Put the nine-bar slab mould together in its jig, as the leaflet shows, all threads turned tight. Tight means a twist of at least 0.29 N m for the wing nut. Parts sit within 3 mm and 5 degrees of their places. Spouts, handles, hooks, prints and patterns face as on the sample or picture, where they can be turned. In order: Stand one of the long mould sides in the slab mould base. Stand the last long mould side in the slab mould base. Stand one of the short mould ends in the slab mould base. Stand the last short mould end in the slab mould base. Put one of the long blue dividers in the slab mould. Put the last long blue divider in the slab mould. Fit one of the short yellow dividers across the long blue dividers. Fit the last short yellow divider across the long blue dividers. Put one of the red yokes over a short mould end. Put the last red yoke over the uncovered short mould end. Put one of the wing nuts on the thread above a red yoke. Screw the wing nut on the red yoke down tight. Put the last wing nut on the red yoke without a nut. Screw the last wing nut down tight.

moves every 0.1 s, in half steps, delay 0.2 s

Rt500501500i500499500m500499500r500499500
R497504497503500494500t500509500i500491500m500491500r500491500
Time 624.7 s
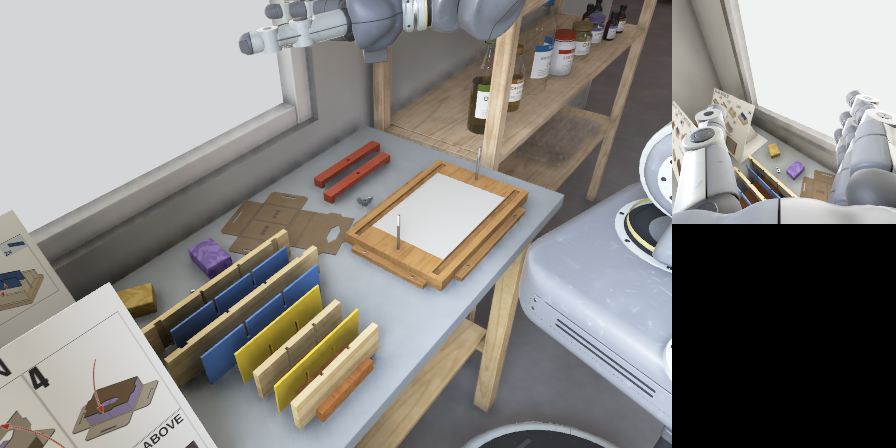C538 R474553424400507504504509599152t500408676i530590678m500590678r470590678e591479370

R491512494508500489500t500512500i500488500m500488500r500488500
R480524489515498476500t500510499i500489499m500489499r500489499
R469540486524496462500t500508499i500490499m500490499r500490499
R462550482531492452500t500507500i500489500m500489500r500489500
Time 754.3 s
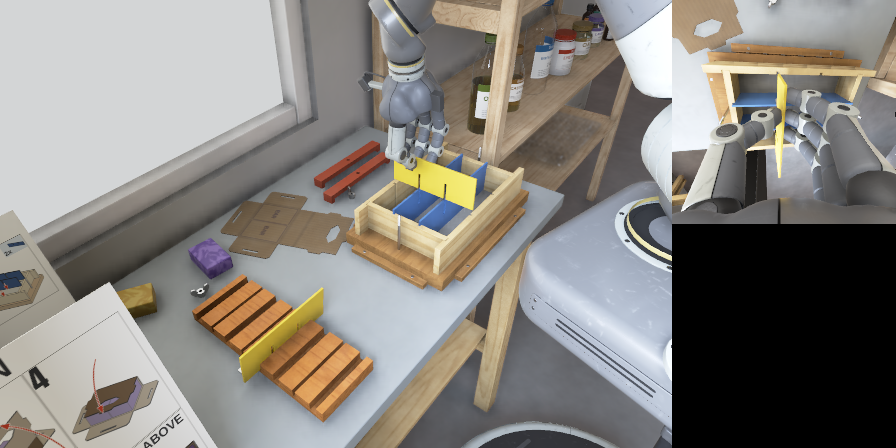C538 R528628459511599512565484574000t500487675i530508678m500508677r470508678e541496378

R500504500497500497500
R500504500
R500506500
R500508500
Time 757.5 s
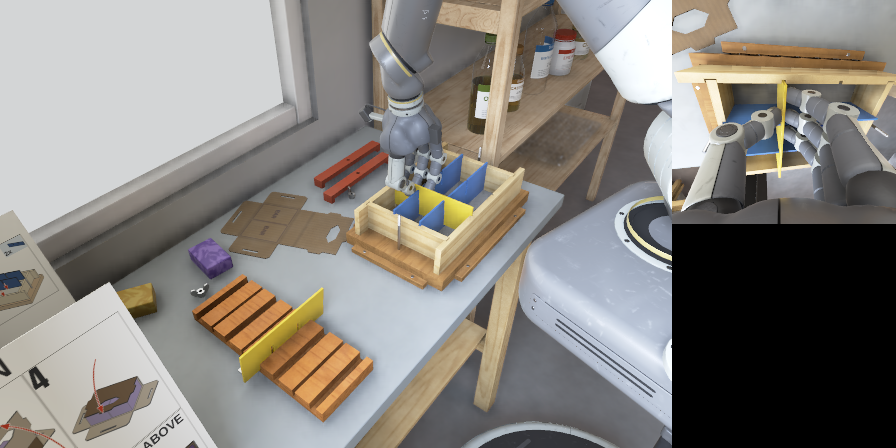C538 R528643459511599512565484574000t500487675i530508678m500508677r470508678e534503385

R500504500
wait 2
R500500500t500509496i500495497m500496498r500495498
R500498500t500501500i500499500m500499500r500499500
R500496500t500498500i500501500m500501500r500501500
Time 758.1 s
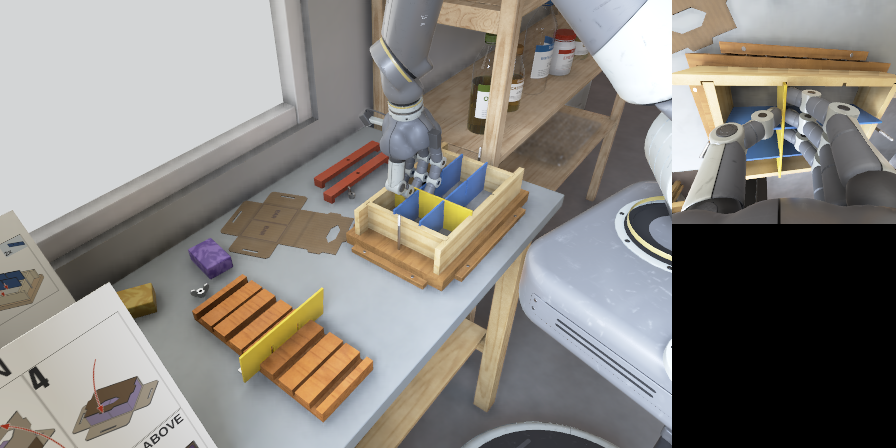C538 R528645459511599512565484574000t500487675i530508678m500508677r470508678e533504386

R500494500t500497500i500503500m500503500r500503500
R500486500t500497500i500504500m500504500r500504500
R500476500t500497500i500504500m500504500
R501470499i500505500m500504500r500505500
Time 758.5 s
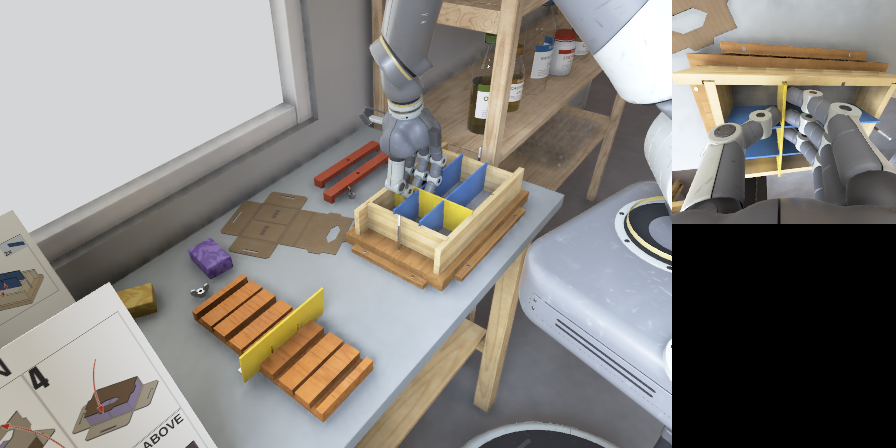C538 R528644459511599512565484574004t500484676i530511678m500511677r470510678e533503385

R501472499t500499500
R500482500m500502501
Rr500502500
hold
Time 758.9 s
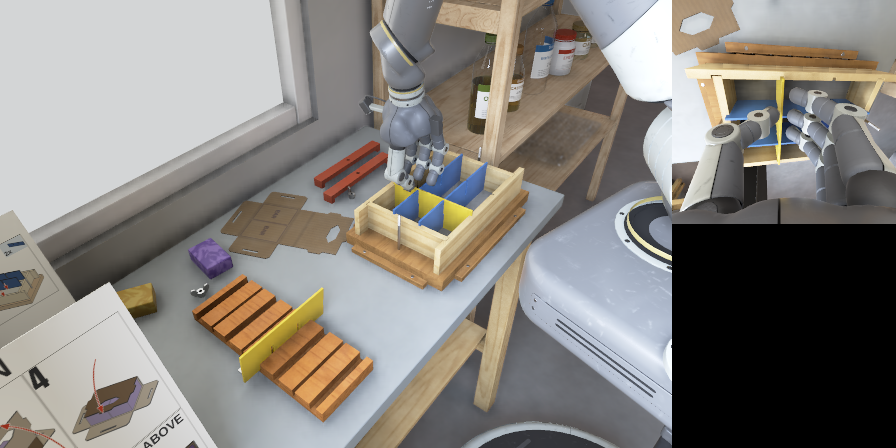C538 R528638459511599512565484574010t500482676i530516678m500515677r470515678e536500383

Rm500501500
R500498500
R499488499500498500500
R493476490500494500500
R477474466499484501500
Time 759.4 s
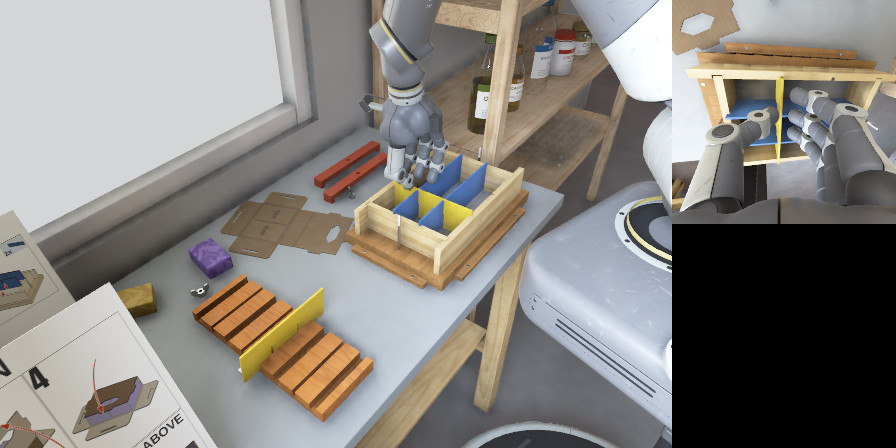C538 R528638459511599512565484574012t500481676i530516678m500516678r470517678e536500382

R458478442499470501500
R444488426500460500500
R437496416497458500500
R435500414497456500500
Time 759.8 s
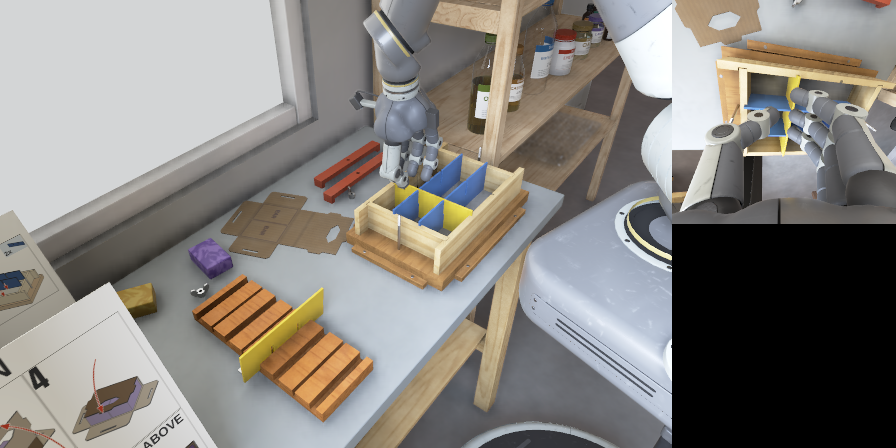C538 R523633452508599513555484582012t500481676i530516678m500517678r470517678e541495377

R438500414497456500500
R437500413499456501500
R435500414499456501500
R435500414497456500500
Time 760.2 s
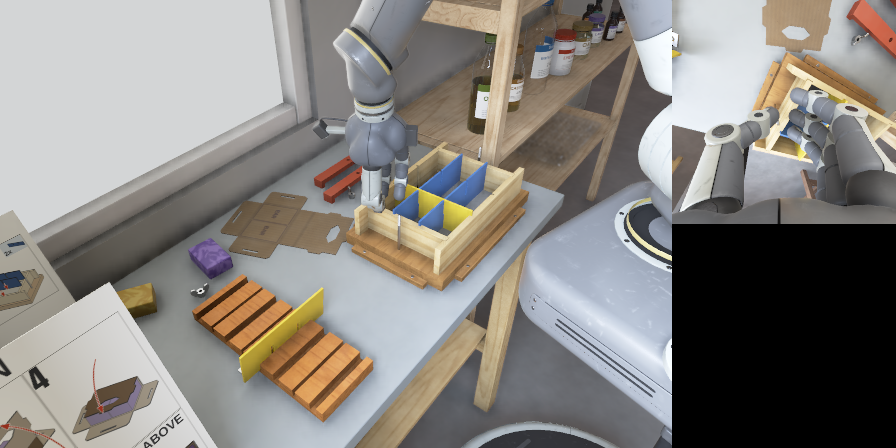C538 R509632433504599514525485596012t500481676i530516678m500517678r470517678e546492368

R435500414497454500500
R437500413496456501500
R437500413496456501500e494504477
R437500416497456500500
